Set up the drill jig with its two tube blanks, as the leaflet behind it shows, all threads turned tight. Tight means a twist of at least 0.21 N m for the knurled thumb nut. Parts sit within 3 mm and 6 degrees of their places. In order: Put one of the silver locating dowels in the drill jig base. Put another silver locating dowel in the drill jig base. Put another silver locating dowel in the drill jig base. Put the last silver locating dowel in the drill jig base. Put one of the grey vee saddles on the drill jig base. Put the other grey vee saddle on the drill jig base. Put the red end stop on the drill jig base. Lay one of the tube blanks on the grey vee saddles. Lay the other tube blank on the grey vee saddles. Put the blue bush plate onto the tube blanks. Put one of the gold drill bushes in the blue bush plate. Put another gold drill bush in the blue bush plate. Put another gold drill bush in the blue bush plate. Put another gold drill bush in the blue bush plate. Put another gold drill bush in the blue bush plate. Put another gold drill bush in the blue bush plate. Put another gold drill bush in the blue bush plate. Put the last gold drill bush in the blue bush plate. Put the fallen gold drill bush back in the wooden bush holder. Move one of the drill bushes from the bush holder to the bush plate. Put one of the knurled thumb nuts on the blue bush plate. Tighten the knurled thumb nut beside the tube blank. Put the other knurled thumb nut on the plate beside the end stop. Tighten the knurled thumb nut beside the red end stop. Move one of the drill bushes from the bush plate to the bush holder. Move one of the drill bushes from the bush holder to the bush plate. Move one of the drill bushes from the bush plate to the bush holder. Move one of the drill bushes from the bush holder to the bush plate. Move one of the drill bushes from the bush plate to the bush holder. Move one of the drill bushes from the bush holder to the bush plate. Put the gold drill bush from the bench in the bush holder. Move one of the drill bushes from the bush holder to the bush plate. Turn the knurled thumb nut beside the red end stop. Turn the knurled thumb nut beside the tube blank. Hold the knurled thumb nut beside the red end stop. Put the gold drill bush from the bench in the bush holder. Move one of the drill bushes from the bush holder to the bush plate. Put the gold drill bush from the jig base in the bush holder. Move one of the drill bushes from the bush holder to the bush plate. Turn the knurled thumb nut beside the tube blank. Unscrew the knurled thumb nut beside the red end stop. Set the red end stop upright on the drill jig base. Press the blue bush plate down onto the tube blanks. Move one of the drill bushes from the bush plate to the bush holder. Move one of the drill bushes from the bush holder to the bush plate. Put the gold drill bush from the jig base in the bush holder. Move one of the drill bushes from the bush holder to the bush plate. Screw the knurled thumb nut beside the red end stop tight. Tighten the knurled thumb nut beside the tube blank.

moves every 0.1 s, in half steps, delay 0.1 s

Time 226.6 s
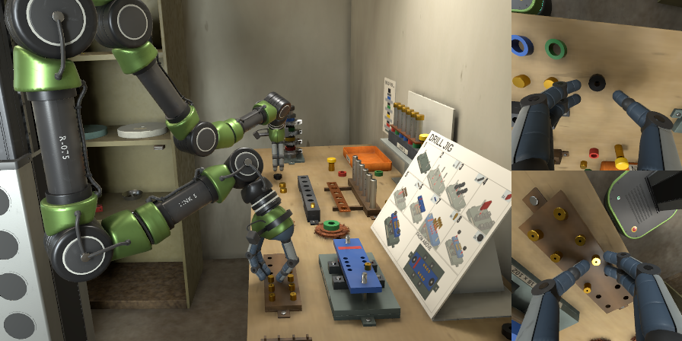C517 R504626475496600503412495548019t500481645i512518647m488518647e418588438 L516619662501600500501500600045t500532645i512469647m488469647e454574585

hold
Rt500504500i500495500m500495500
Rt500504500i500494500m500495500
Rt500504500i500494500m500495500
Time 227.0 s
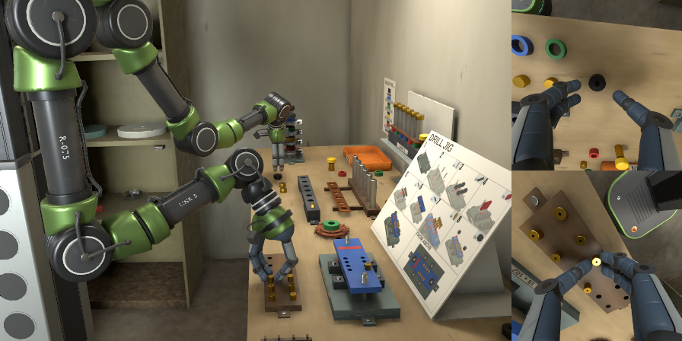C517 R504626475496600503412495548010t500485645i512513647m488513647e418588438 L517619662501600500501500600045t500532645i512469647m488469647e454574585

Rt500504500i500494500m500495500
Rt500499500i500500499m500495500
Rt500501500i500497499m500499500
Rt500505498i500494497m500498498
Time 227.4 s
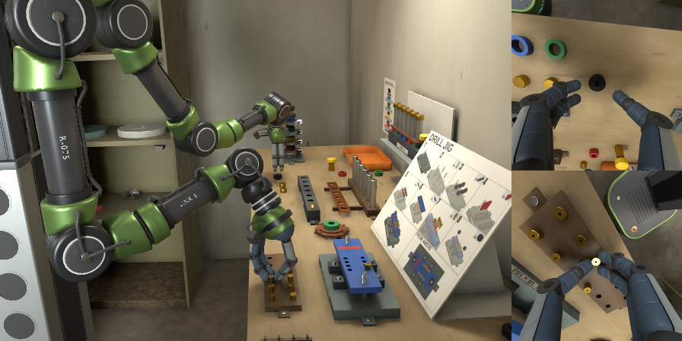C517 R504626475496600503412495548006t500486646i512511647m488507647e419588438 L516619662501600500501500600045t500532645i512469647m488469647e454574585

Rt500507497i500492497m500497498
R499488498
R499464498499500498500
R518438496498500496500i500492497
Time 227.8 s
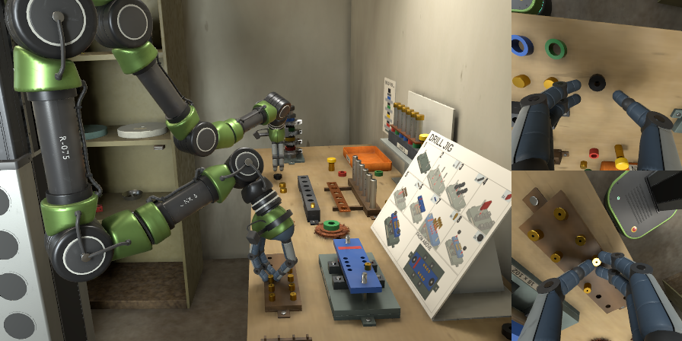C517 R504625475496600503412495548002t500488645i512511647m488505645e419588438 L517619662501600500501500600045t500532645i512469647m488469647e454574585

R547416491497500493500
R579414485496500491500
R606422481496500491500
R622440478495500489500
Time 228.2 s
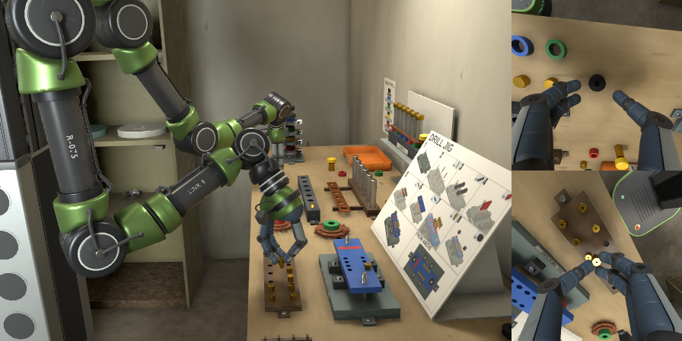C517 R511614474499600501412499548002t500488645i512511647m488504645e424588442 L516619662501600500501500600045t500532645i512469647m488469647e454574585

R632454475495500489500
R636468474495500489500
R636478474495498489500
R626490476495500489500
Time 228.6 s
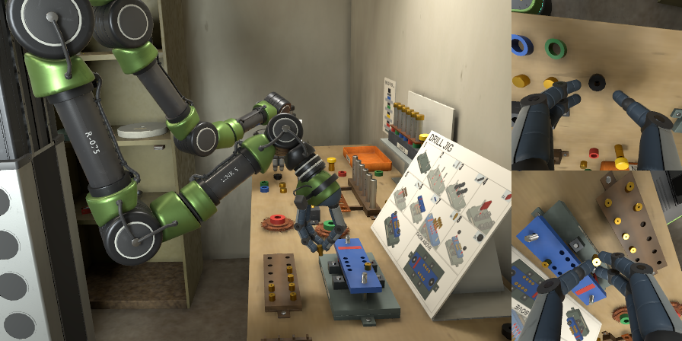C517 R532607470504600499412504548002t500488645i512511647m488504645e439586448 L517619662501600500501500600045t500532645i512469647m488469647e454574585

R610500479495500489500
R585512484496500491500
R555522490
R530524493
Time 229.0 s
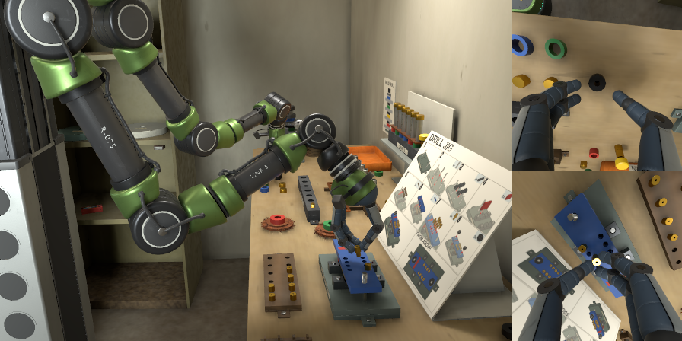C517 R549607467508600496413509548002t500488645i512511647m488504645e451583451 L517619662501600500501500600045t500532645i512469647m488469647e454574585

R511518495
hold
R499502498499500498500
hold
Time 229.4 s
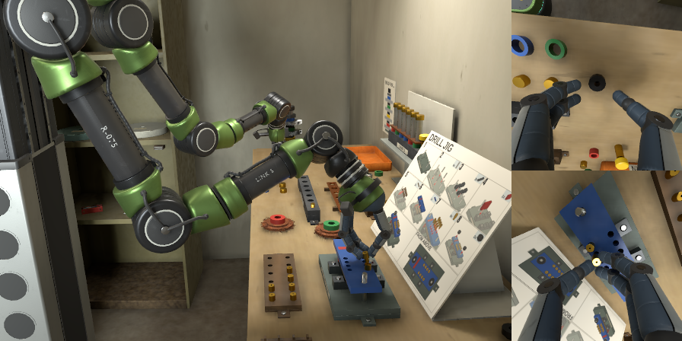C517 R551610467509599495413510547002t500488645i512511647m488504645e453582451 L516619662501600500501500600045t500532645i512469647m488469647e454574585

hold
hold
R498506496501500506500
R500510496501500513500
R498510496501500513500
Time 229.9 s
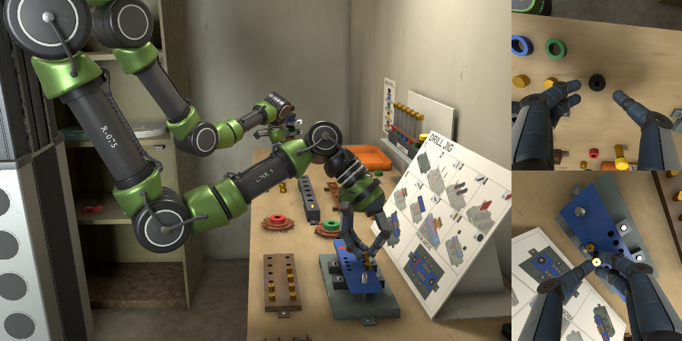C517 R551610467510599495413511547002t500488645i512511647m488504645e452582451 L517619662501600500501500600045t500532645i512469647m488469647e454574585

R497506499501500511500
R499504498504500514500
R502502495509500520500
R506502493513500523500
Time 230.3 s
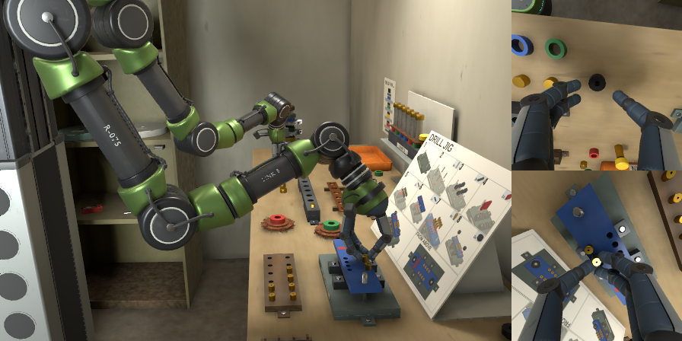C517 R551612467503600496412504547002t500488645i512511647m488504645e455581451 L517619662501600500501500600045t500532645i512469647m488469647e454574585

R506502493513500523500
hold
hold
R499498498t500504499i500491497
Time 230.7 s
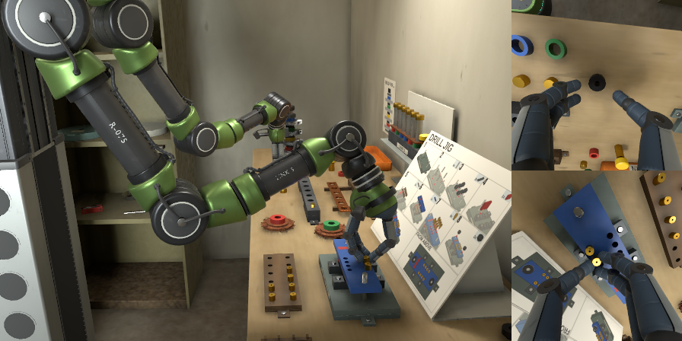C517 R552612466491600502412491547002t500488644i512511647m488504645e461579451 L517619662501600500501500600045t500532645i512469647m488469647e454574585

hold
hold
hold
R499502498
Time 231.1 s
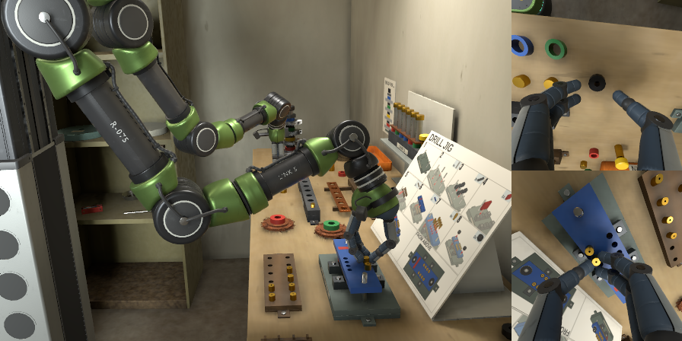C517 R552612466490599503412490547002t500488645i512510647m488504645e462578451 L516619662501600500501500600045t500532645i512469647m488469647e454574585

R499506498
hold
hold
hold
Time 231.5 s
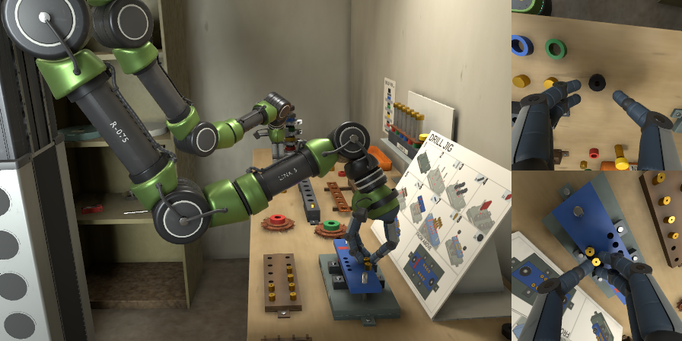C517 R552613466490599503412490547002t500488645i512510647m488504645e462578451 L517619662501600500501500600045t500532645i512469647m488469647e454574585

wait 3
Rt500502499i500496498
Rt500499500i500499500
Rt500498500i500501500m500502500
Rt500497500i500503500m500503500
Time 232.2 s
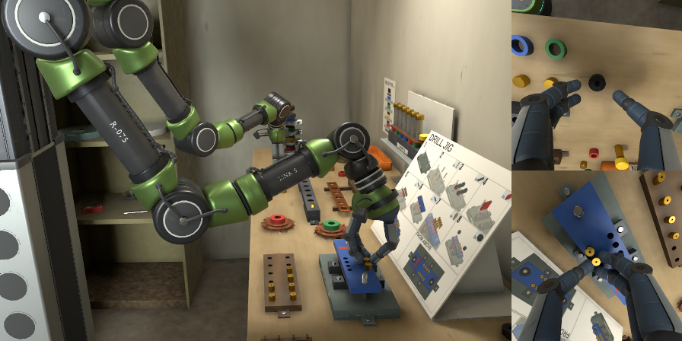C517 R552613466490599503412490547003t500487645i512511648m488504645e462578451 L517619662501600500501500600045t500532645i512469647m488469647e454574585

Rt500497500i500504500m500505500
Rt500494500i500507499m500510501
Rt500497500m500510501
Ri500503499m500508501
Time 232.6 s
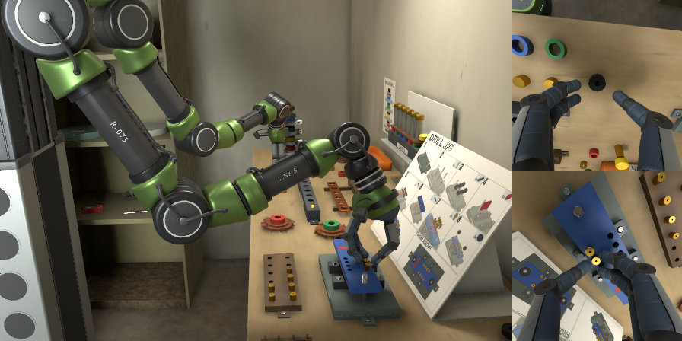C517 R552613466490599503412490547012t500483645i512515647m488509645e462578451 L517619662501600500501500600045t500532645i512469647m488469647e454574585

hold
Rm500502501
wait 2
R496490497
R496474497
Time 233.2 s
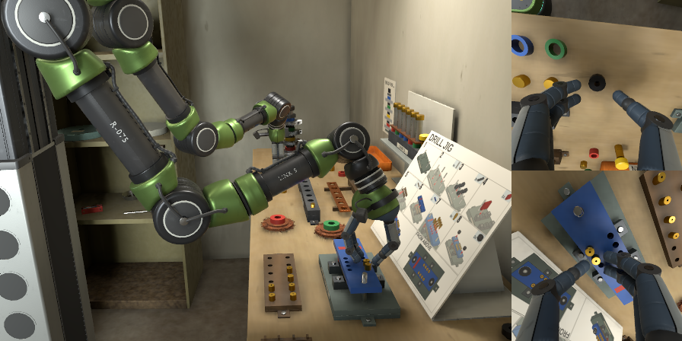C517 R552613466490599503412490547019t500481645i512518646m488518647e462578451 L517619662501600500501500600045t500532645i512469647m488469647e454574585

R481460498
R455456499
R421464497501500497500
R390478497
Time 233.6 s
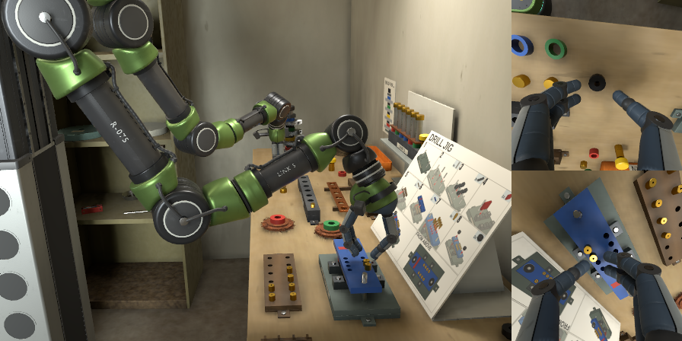C517 R550609466490599503412490547019t500481645i512518646m488518647e461579451 L517619662501600500501500600045t500532645i512469647m488469647e454574585

R372494496500500496500
R363508496
R361520495500500496500
R361530497
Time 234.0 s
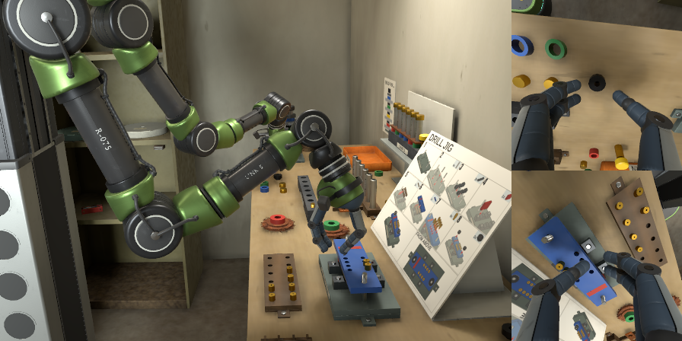C517 R533607466493600503412492547019t500481645i512518646m488518647e446584448 L516619662501600500501500600045t500532645i512469647m488469647e454574585

R368542496
R379554497499500498500
R402564498499500498500
R430570497
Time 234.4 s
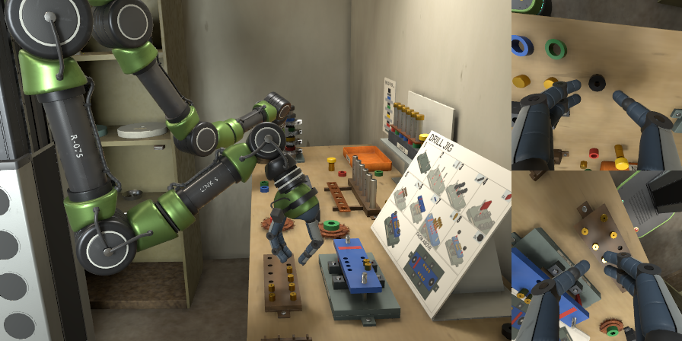C517 R515611466494600503412494547019t500481645i512518646m488518647e426588442 L516619662501600500501500600045t500532645i512469647m488469647e454574585

R459568497501500497500
R479560497
R492544497
hold
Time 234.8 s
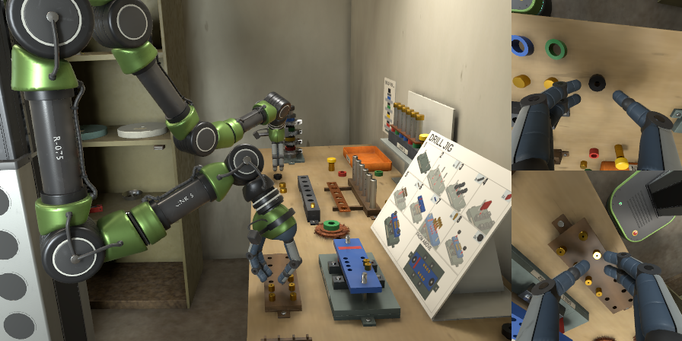C517 R504623466496600502412495547019t500481645i512518646m488518647e416588437 L516619662501600500501500600045t500532645i512469647m488469647e454574585

hold
hold
hold
Rt500504500i500495500m500495500
hold
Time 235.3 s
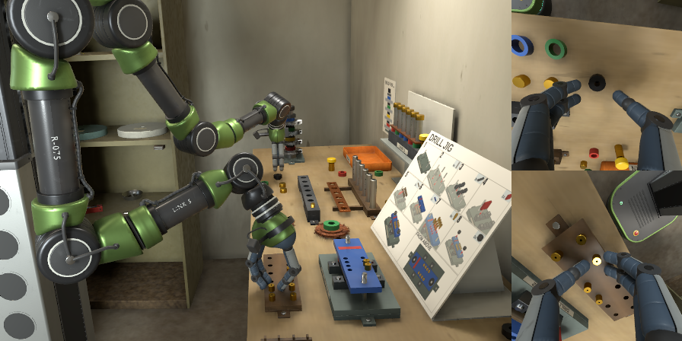C517 R504626466496600503412495547019t500481645i512518646m488518647e414588437 L516619662501600500501500600045t500532645i512469647m488469647e454574585

Rt500504500i500495500m500494500
Rt500504500i500495500m500494500
Rt500504500i500495500m500494500
Rt500504500i500495500m500494500
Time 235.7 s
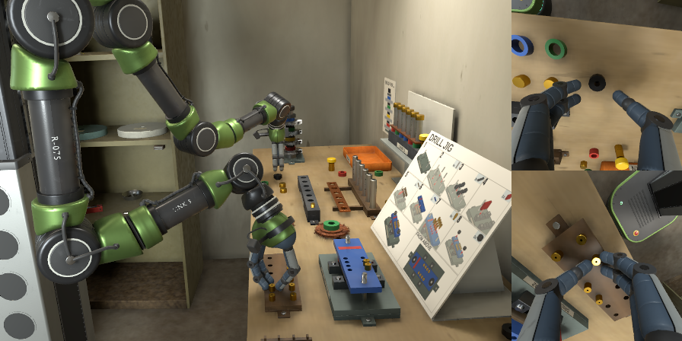C517 R504626466496600503412495547009t500486645i512512647m488511647e414588437 L517619662501600500501500600045t500532645i512469647m488469647e454574585

Rt500500501i500499499m500499499
Rt500503498i500496498m500498498
Rt500506497i500494497m500497498
hold
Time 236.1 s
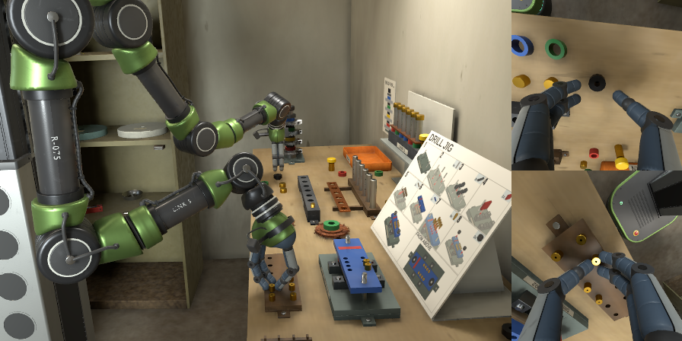C517 R504626466496600503412495547005t500487646i512512647m488507646e414588437 L516619662501600500501500600045t500532645i512469647m488469647e454574585

R499486498
R499464498t500504499
R516438501498500496500
R544418504497502495500i500493498
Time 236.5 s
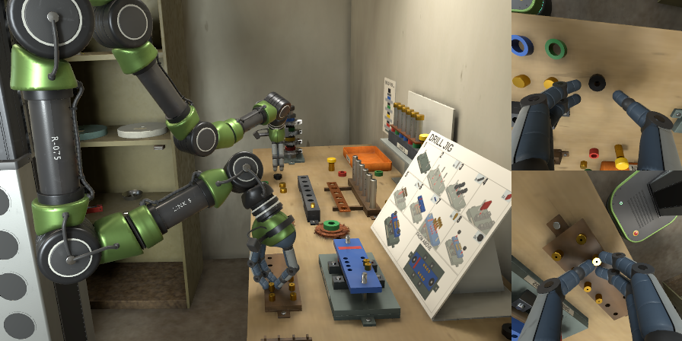C517 R504624466496600503412495547002t500489644i512512647m488504645e415588437 L517619662501600500501500600045t500532645i512469647m488469647e454574585

R579414507496500491500
R606422510495500489500
R625438512493500490500
R634454512493500490500
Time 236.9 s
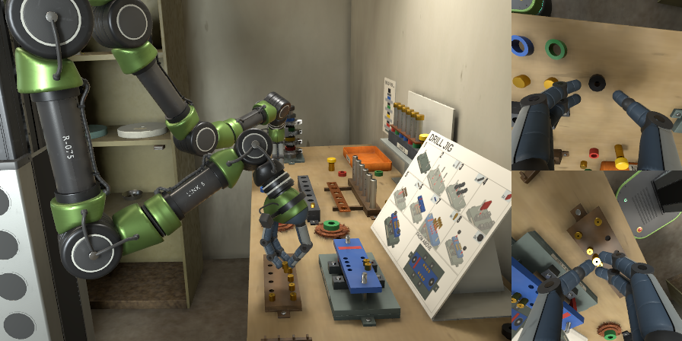C517 R513612467500600501412499548002t500489645i512511647m488504645e425588442 L516619662501600500501500600045t500532645i512469647m488469647e454574585

R637468513495500489500
R634478512495500489500
R625490512495500489500
R608500509496500491500
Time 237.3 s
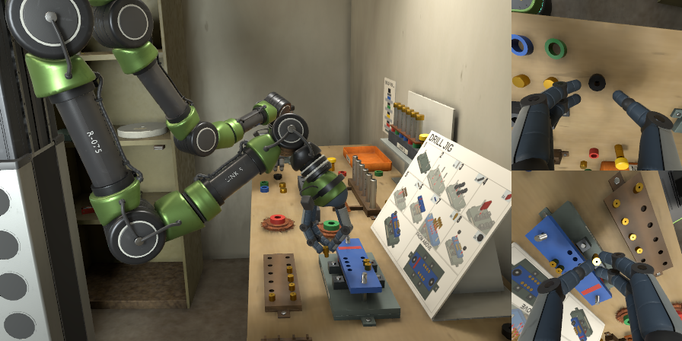C517 R535607469504600498412505547002t500489645i512511647m488504645e443585449 L517619662501600500501500600045t500532645i512469647m488469647e454574585

R585514506496500491500
R555524503
R529524502
hold
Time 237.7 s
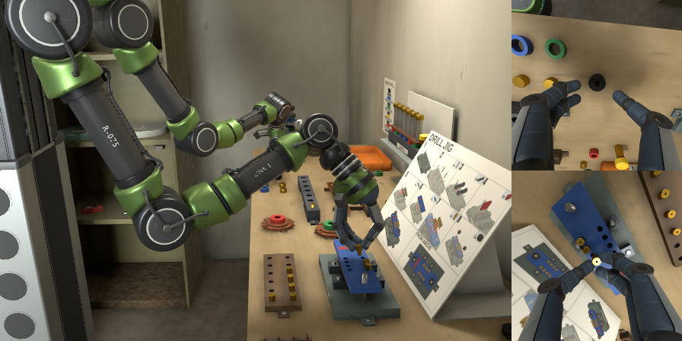C517 R550608470508600495412510547002t500489645i512511647m488504645e453582452 L517619662501600500501500600045t500532645i512469647m488469647e454574585

hold
R499502498
hold
hold
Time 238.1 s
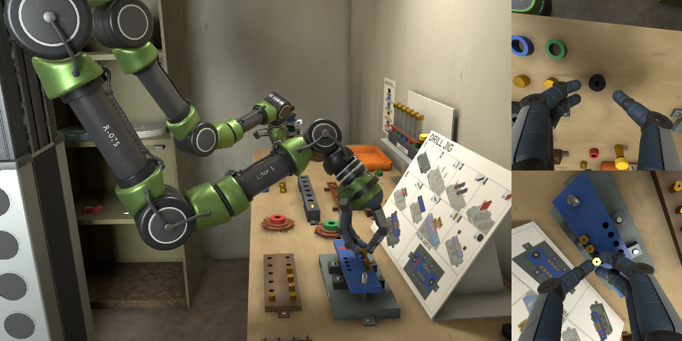C517 R551610471509599495413511547002t500489645i512511647m488504645e453582452 L516619662501600500501500600045t500532645i512469647m488469647e454574585

hold
R499504498502500504500
R499510498503502505500
R499510498502502508500
R497508499
